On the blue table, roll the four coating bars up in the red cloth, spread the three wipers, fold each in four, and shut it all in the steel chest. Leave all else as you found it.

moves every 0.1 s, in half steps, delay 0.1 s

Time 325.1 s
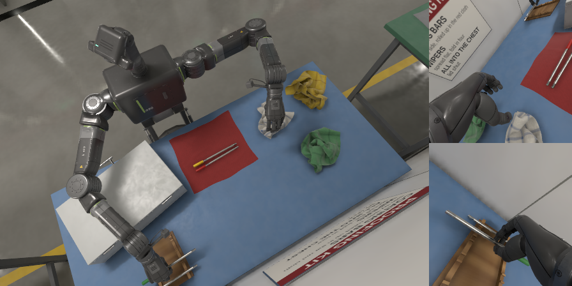C567 R441774229505600492551491415004t515533624i524552625m506552625r490542556l478542551e364726302 L548746377500600500495500600060t515491624i521416626m504415625r488415622l473417611e538714476

R541486544502500501500e513488498
R548488552e517490499
R551490560502502501500
R553492564
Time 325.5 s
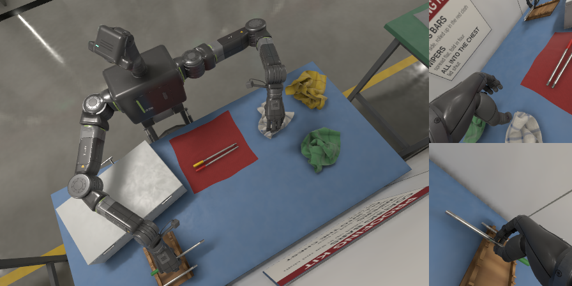C567 R451772239504600493551492414004t515533624i524552625m506552625r490542556l478542551e367725302 L548746377500600500495500600060t515491624i521416626m504415625r488415622l473417611e538714476

R553498567
R555498568503502500500
R556498567
R557496568e538494501
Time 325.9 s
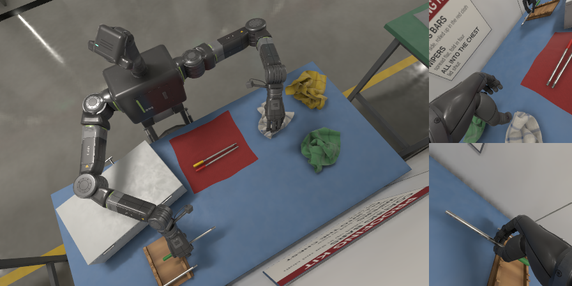C567 R463772253504600494550493414004t515533624i524552625m506552625r490542556l478542551e373725302 L548746377499600500495500600060t515491624i521416626m504415625r488415622l473417611e538714476

R556498570502500501500
R555496568
R555496568502502501500
R554496565502502501500
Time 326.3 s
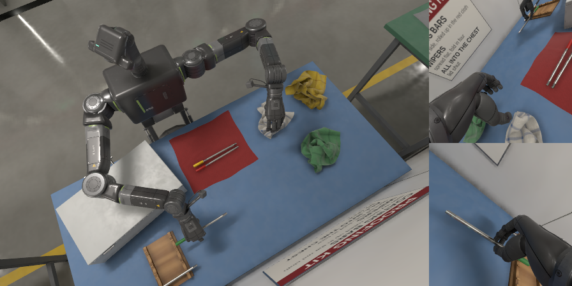C567 R475772267503600495549494413004t515533624i524552625m506552625r490542556l478542551e382725303 L548746377499600500495500600060t515491624i521416626m504415625r488415622l473417611e538714476

R556496570e556496511
R552498569e555498513
R548498570502502501500t500513496i498495498r500501500e551498515
R542500571e549500516
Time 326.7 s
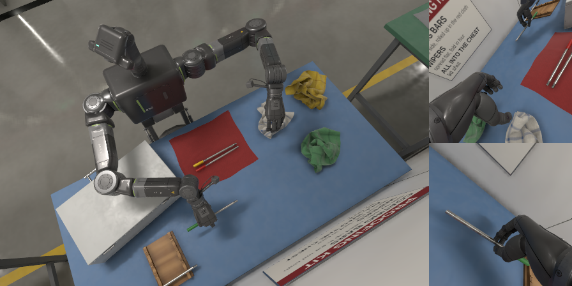C567 R486773281502600496549495413004t515533624i524552625m506552625r490542556l478542551e392725306 L548746377500600500495500600060t515491624i521416626m504415625r488415622l473417611e538714476

R536500571e542500515
R529500573503502500500e539502516
R521502576e535504514
R517502575503502500500e532504515
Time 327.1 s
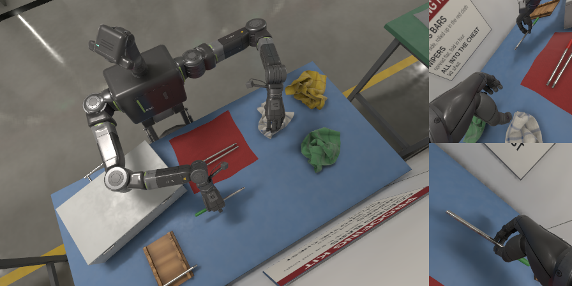C567 R493773296502600497547497412004t514533624i523552625m506552625r490543556l478542550e400725309 L548746377499600500495500600060t515491624i521416626m504415625r488415622l473417611e538714476

R513504577
R513504577503502503500
R511506576
R510506577503502503500
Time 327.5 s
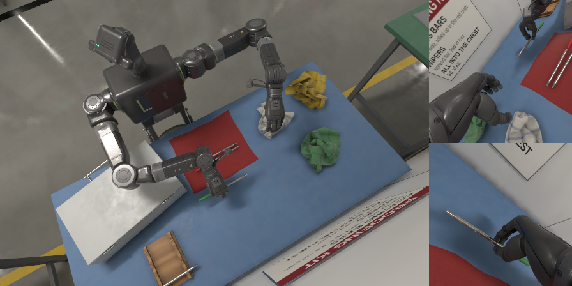C567 R496775312500600499546499411004t514533624i523552625m506552625r490543556l478542550e407727312 L548746377500600500495500600060t515491624i521416626m504415625r488415622l473417611e538714476

R504508575
R500510571e527506518
R493514566502500501500e521506515
R488516563e514512512
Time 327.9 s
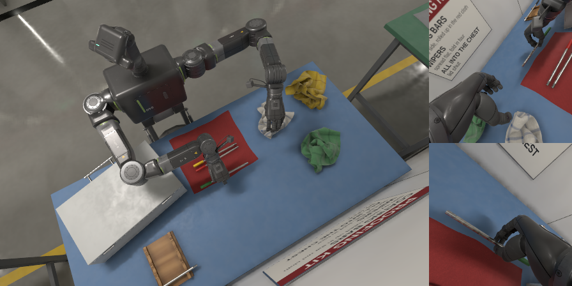C567 R496777327500600499546500411004t514533624i523552625m506552625r490543556l478542550e412729315 L548746377500600499495500600060t515491624i521416626m504415625r488415622l473417611e538714476

R480520560502498501500e512516510
R477522557
R478520547500498500500
R479520540500498500500
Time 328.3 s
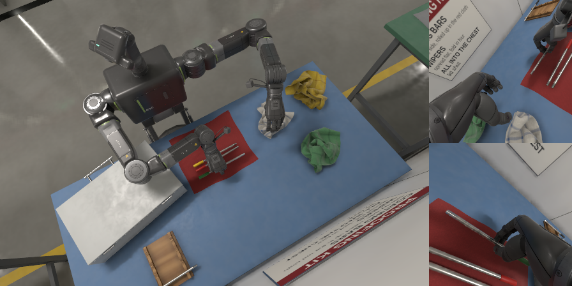C567 R493782338499600500547500412004t514533624i523552625m506552625r490543556l478542550e413733317 L548746377500600499495500600060t515491624i521416626m504415625r488415622l473417611e538715476

R484520531
R487520521
R492518512
R495518506
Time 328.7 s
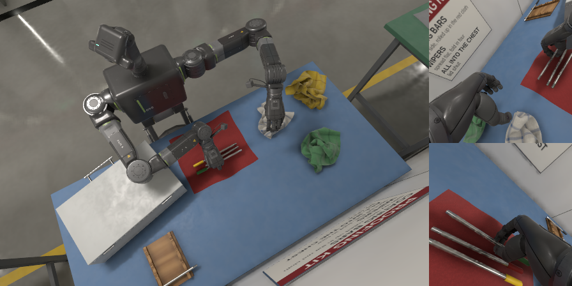C567 R490787343499600500547500412004t514533624i523552625m506552625r490543556l478542550e414736318 L548746377500600499495501600060t515491624i521416626m504415625r488415622l473417611e538714476

R497518503
R497516500
R497510500e499516504
hold
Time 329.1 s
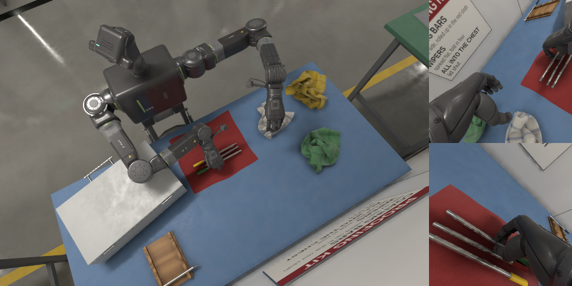C567 R490790343499600500547500412004t514533624i523552625m506552625r490543556l478542550e413738319 L548746377500600499495500600060t515491624i521416626m504415625r488415622l473417611e538715476

hold
hold
hold
hold
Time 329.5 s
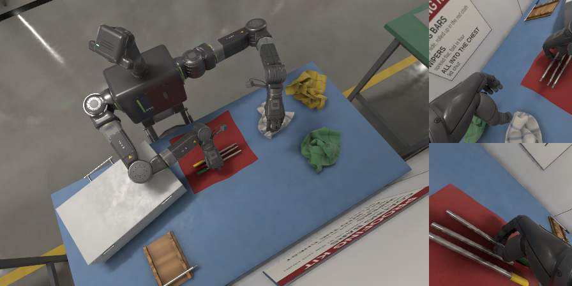C567 R490790343499600500547500412004t514533624i523552625m506552625r490543556l478542550e413739319 L548746377500600499495501600060t515491624i521416626m504415625r488415622l473417611e538715476

R498498499
hold
R498498499
hold
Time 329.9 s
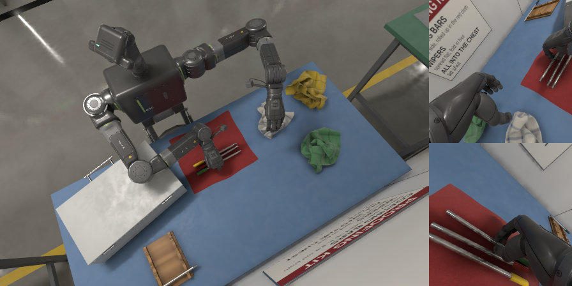C567 R490790343499600500547500412004t514533624i523552625m506552625r490543556l478542550e413739319 L548746377500600499495501600060t515491624i521416626m504415625r488415622l473417611e538715476

hold
Rt500507498i500497499m500497499
Rt499500500i500499500m500499500
Rt500499500i500501500m500501500
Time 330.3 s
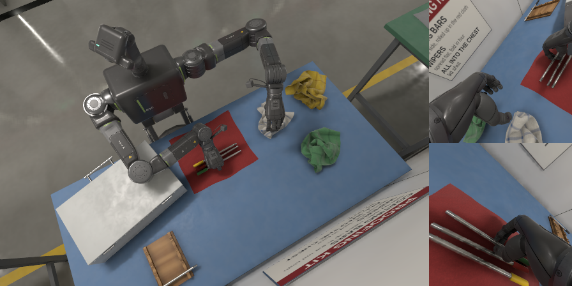C567 R490790343499600500547500412006t514532624i523552625m506553626r490543556l478542550e413739319 L548746377500600499495500600060t515491624i521416626m504415625r488415622l473417611e538715476

Rt500499500i500502500m500502500
Rt500499500i500503500
Rt500498500i500503500m500503500
Rt500497500
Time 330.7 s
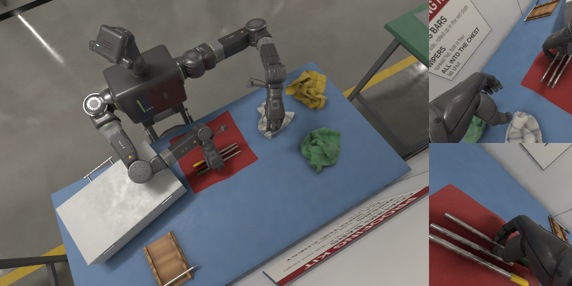C567 R490790343499600500547500412010t514530624i523555625m506555626r490543556l478542550e413739319 L548746377500600499495501600060t515491624i521416626m504415625r488415622l473417611e538715476

Rt500498500i500503500m500504500r500499501l500499501
hold
Rt501501500i500504500m500504500r500499504l500499501
Rt501502500r500499504l501498503
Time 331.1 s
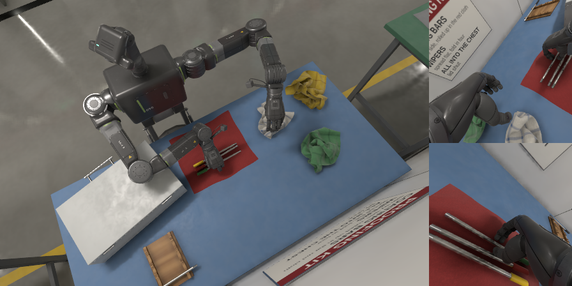C567 R490790343499600500547500412016t514529624i523559625m506559626r490542558l478541551e413739319 L548746377500600499495501600060t515491624i521416626m504415625r488415622l473417611e538715476

Rt501504500l501499505
Rr500498504l501499504
hold
Rr500499503l500500502
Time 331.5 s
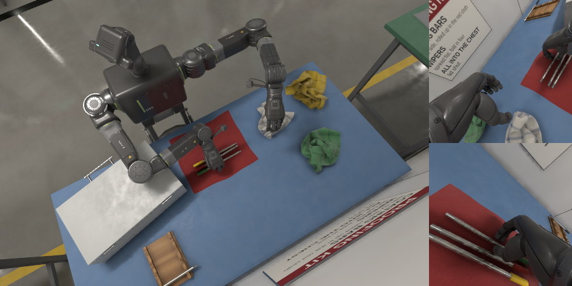C567 R490790343499600500547500412014t515532624i523561625m506561626r490540563l479539556e413739319 L548746377500600499495501600060t515491624i521416626m504415625r488415622l473417611e538715476

Rl500500502
Rr500500502
Rl500500502
Rr500501501
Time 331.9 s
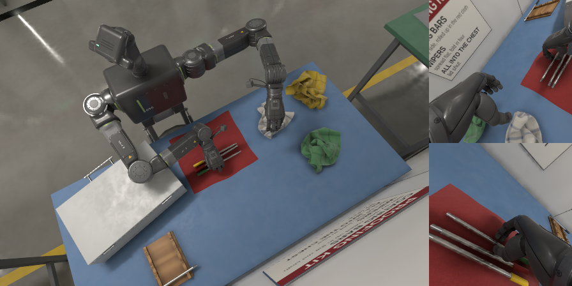C567 R490790343499600500547500412014t515532624i523561625m506561626r490539565l478539559e413739319 L548746377500600499495501600060t515491624i521416626m504415625r488415622l473417611e538715476

R498496499
R498482499500502497500
R498464499
R501456493501504498500
R503458484500504500500t500498500i500503500m500502500
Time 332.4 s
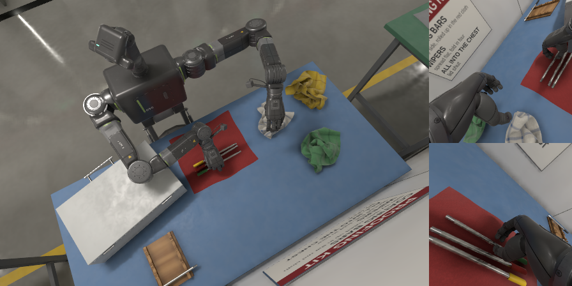C567 R490786343501600500546500411014t515532624i523561625m506561626r490540566l478539559e413737318 L548746377500600499495500600060t515491624i521416626m504415625r488415622l473417611e538715476

R509464468t500494500i500507500m500506500
R515466452
R521470439500498500500e492472488
R522474432501496498500e491472487
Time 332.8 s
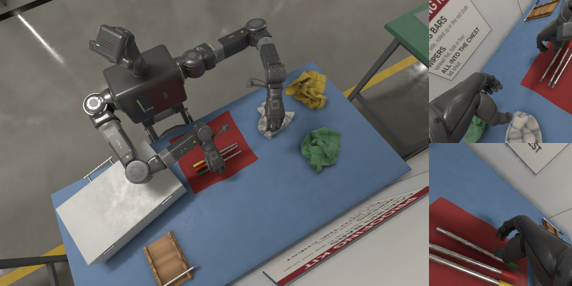C567 R493779336500600500545500411025t515527624i523567625m506567626r490540566l478539559e412732316 L548746377500600499495501600060t515491624i521416626m504415625r488415622l473417611e538715476

R519476426
R513478424498498499500
R504482419497498497500
R495488414497498497500
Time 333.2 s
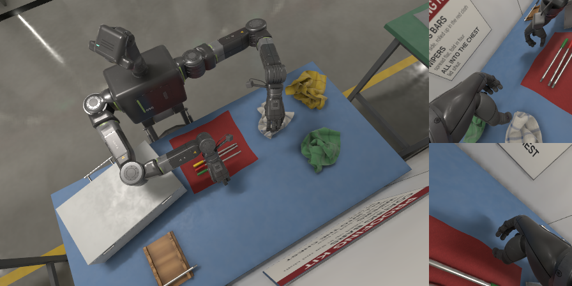C567 R497774320501600500547500412026t515527624i523568625m506567626r490540566l478539559e409729313 L548746377500600499495500600060t515491624i521416626m504415625r488415622l473417611e538715476

R488492407494498498500
R485494408493498496500e466490481
R483496406494498495500e465490483
R482496405495498496500
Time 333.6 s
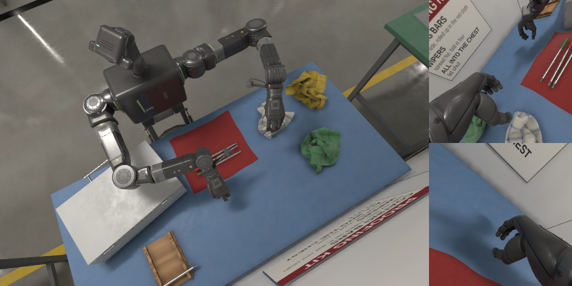C567 R495773301502600496548496413026t515527624i523568625m506567626r490540566l478539559e402727310 L548746377500600499495501600060t515491624i521416626m504415625r488415622l473417611e538714476

R482496405495498496500
R480496406494498498500
R476496408494498498500
R469496410495498496500
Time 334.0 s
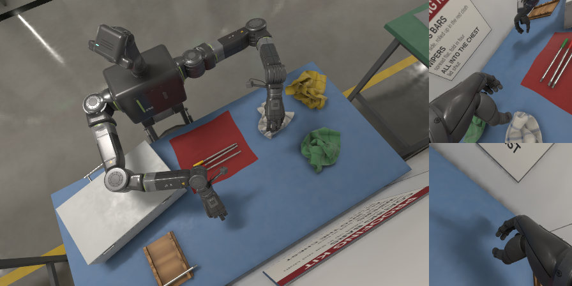C567 R492773282504600493550492414026t515527624i523568625m506567626r490540566l478539559e396727307 L548746377500600500495500600060t515491624i521416626m504415625r488415622l473417611e538714476

R458498414495498496500e464496487
R447498417495500496500e458494485
R439496421494500498500
R433498424495500496500
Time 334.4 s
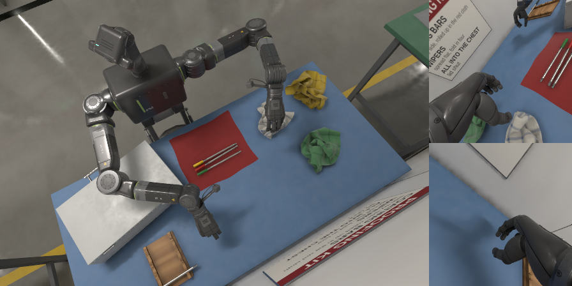C567 R483773263506599490550488414026t515527624i523568625m506567626r490540566l478539559e388726304 L548746377499600500495500600060t515491624i521416626m504415625r488415622l473417611e538715476

R429500423495500496500
R429502423497500497500
R429500423496498499500e458496493
R431498424496498499500
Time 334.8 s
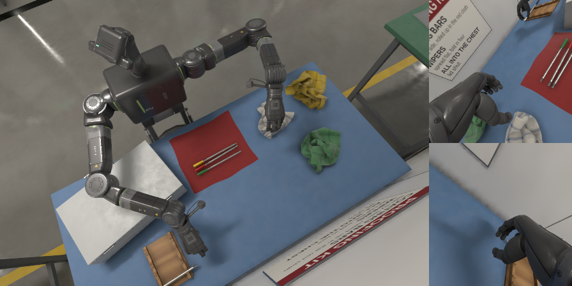C567 R469773247508599488550485415026t515527624i523568625m506567626r490540566l478539559e377727303 L548746377500600499495501600060t515491624i521416626m504415625r488415622l473417611e538715476

R431498424495500496500
R431500424
R429500423497500497500
R431500424496500499500
